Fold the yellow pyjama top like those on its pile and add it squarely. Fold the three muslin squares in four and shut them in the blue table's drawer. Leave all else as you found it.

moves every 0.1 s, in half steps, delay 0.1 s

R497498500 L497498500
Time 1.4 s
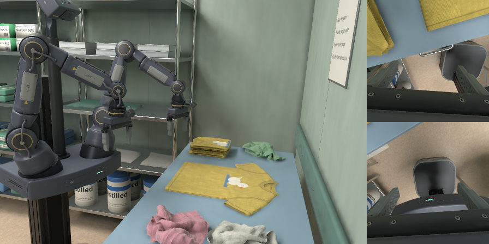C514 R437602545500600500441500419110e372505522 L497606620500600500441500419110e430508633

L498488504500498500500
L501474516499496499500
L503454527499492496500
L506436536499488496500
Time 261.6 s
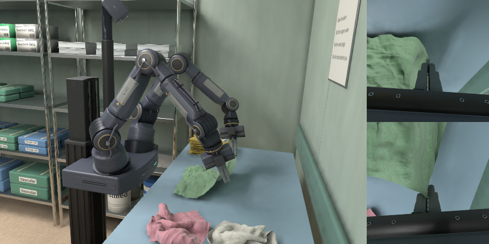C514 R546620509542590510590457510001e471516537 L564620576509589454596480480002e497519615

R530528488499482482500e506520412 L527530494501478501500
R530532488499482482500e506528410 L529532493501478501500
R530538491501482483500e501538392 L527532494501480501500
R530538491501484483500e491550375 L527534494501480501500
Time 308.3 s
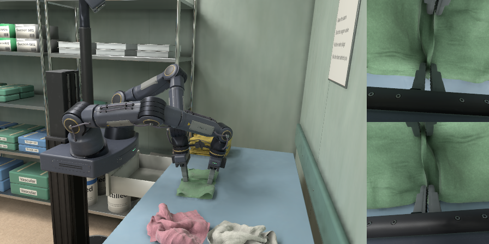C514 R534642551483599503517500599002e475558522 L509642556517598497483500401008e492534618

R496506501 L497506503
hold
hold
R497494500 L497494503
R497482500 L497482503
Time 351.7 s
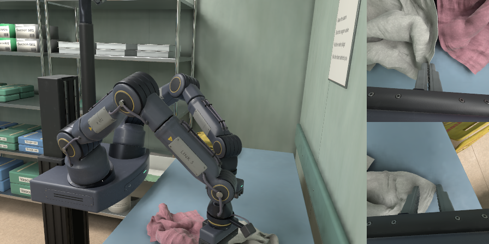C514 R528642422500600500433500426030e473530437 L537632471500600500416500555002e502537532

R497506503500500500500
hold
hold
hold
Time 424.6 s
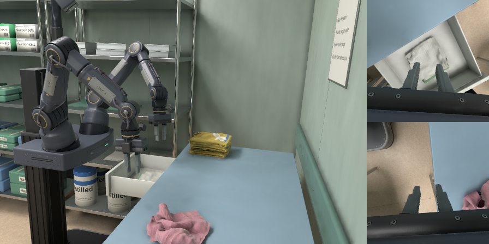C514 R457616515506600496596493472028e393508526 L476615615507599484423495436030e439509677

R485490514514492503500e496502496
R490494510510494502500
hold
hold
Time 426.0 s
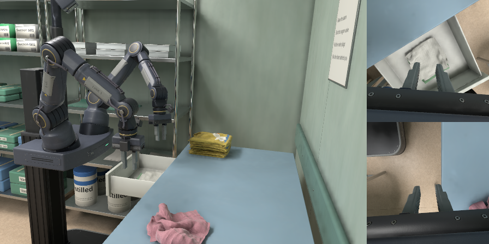C514 R454614518502600507597499478028e391508524 L477615615507599484423495436030e439509677

B538486500
B548482500
R503502497 B553480500
B556479499
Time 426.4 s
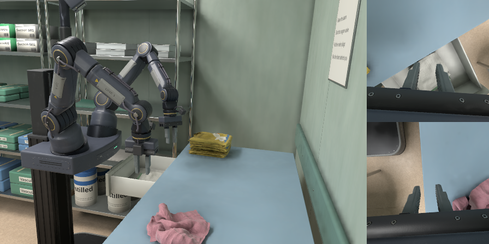C514 R470614507502600507597500478028e404508515 L493615604507599484423495436030e453509667

B555479499
B553480500
B546483500
B536486500
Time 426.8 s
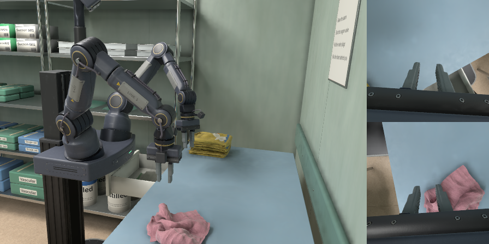C514 R491614492502600507597500478028e425508500 L513615589506599484423495436030e473509652

B524491500
B512495500
B505495500
B508486500
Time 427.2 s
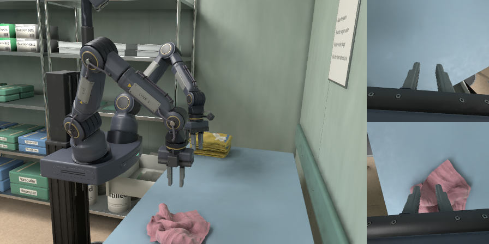C514 R498614486502600507597500478028e435508492 L521615583507599484423495436030e483509645

B517474499
B524464499
B530456500
B532452500
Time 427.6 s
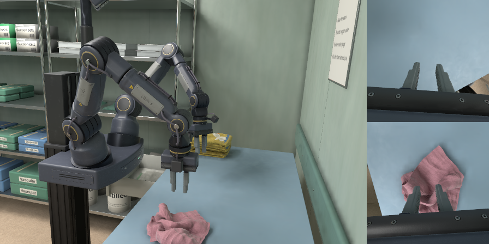C514 R503614472502600507597500477028e439508481 L525615569506599484423495437030e487509633

B533450499
B532451499
B530455500
B525462500
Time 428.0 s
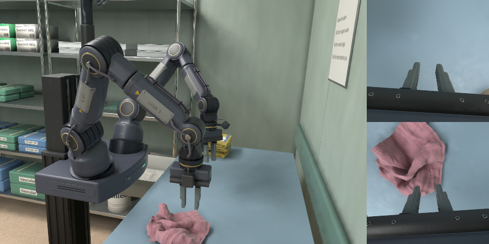C514 R511614447502600507597500477028e447508457 L533615544506599484423495437030e495509609

B519471500
B511483500
hold
hold
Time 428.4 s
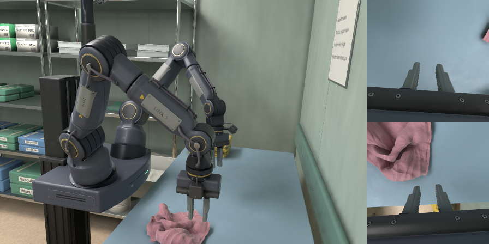C514 R515614435502600507597500477028e451508442 L538615532506599485423495437030e500509594

R487496509499506501500 L490500493500494500500 B500500500
R476500509499512501500 L483502475503488503500
R463502513497518500500 L472506458504480504500
R452498522496524501500 L465508453504474504500
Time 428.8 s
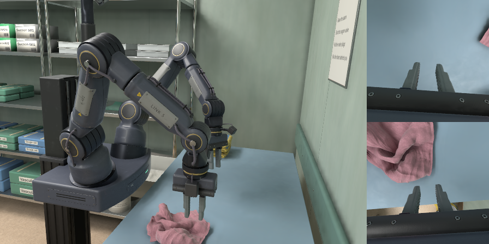C514 R511614437502600506596500471028e450507443 L535616529506599486427495432030e500509591

R448496529494526503500 L462508450504472504500
R448498529494526503500 L464510449504472504500
R449498528496528504500 L464514449505470506500
R452498531497528503500 L464514449505472506500
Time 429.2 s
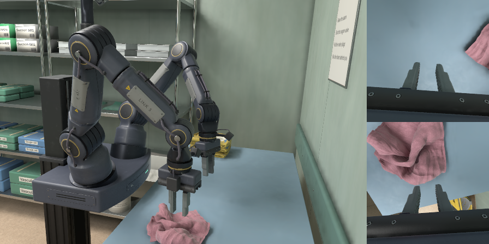C514 R501614442501600502588500453028e444502447 L528618517505599490443495418030e501509579

R452500534497528503500 L467514449504474504500
R452502534499526501500 L467516449503478503500
R452506536500528500500 L469518449506482503500
R453510538500528500500 L469522449506484503500
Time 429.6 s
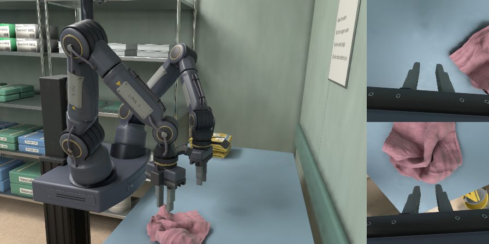C514 R490614449500600500577500436028e437499451 L521622506503600495460497409030e501510566

R453514535500528500500 L471524451504484504500
R456516535500526500500 L474524451503484503500
R465514530500522500500 L479520460503486503500
R472510523500516500500 L485516473501490501500
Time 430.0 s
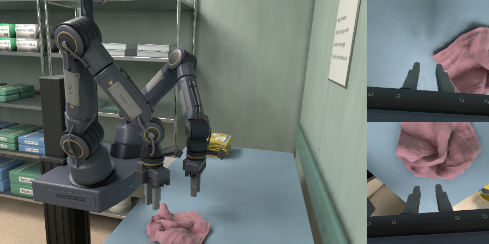C514 R481618456500600500562499421028e433497453 L515627495501600499471499404030e500515553

R485504514500508500500 L493508487
hold
L499498501500500500500
hold
hold
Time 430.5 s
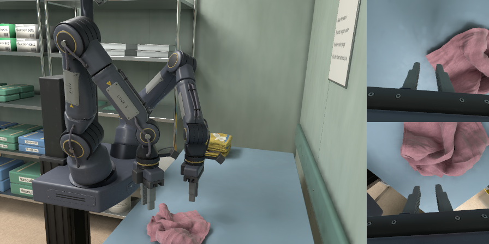C514 R478619458500600500557499418028e432496454 L514629492500600500474500403030e500517548

hold
L500498503
L501498504
L503498506
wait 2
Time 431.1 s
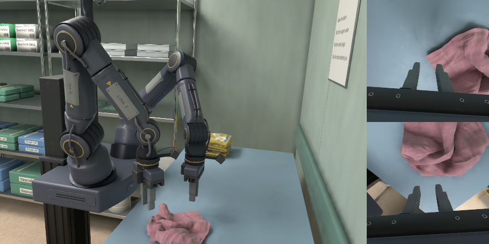C514 R478619458500600500557500418028e432496454 L514629492500600500474500403030e500517548

hold
L497504500500498500500
L497512497
L499520496500496500500
L499526496500494500500e510520485
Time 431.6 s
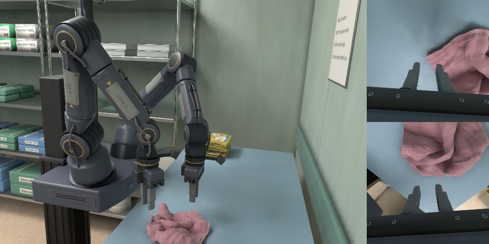C514 R478619458500600500558500418028e432496454 L514630492500600500475500403030e500518548

L499528496500494500500
L500528497500496500500
L500530500
L500528500
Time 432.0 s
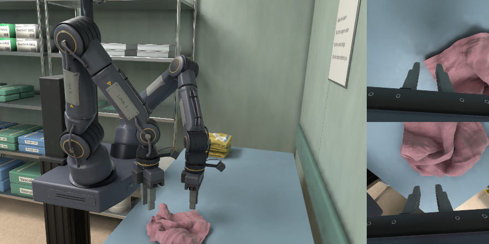C514 R478619458500600500558500418028e432496454 L514636490500600500479500402030e502522544

L500522500
L500516503
L500508503
hold
